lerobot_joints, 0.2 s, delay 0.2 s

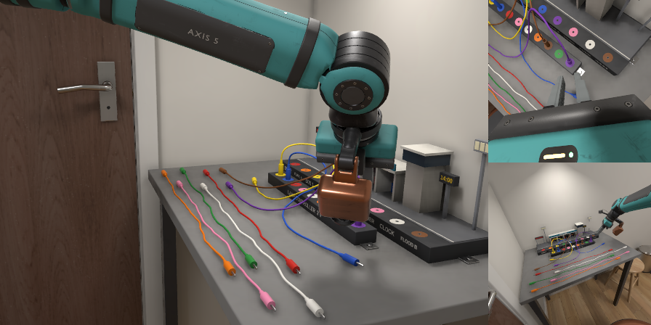R joints 21 2 106 35 65 94, 701 -115 113, 34 43 -84, 79 -62 0, 19. Camera 292 -757 342, 31 92 -25, 95 -32 1
{"j1.pos": 20.5, "j2.pos": 1.9, "j3.pos": 106.5, "j4.pos": 35.2, "j5.pos": 64.8, "j6.pos": 94.0, "grip.pos": 18}

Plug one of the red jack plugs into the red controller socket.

{"j1.pos": 14.2, "j2.pos": -1.5, "j3.pos": 102.3, "j4.pos": 1.1, "j5.pos": 78.8, "j6.pos": 95.2, "grip.pos": 18}
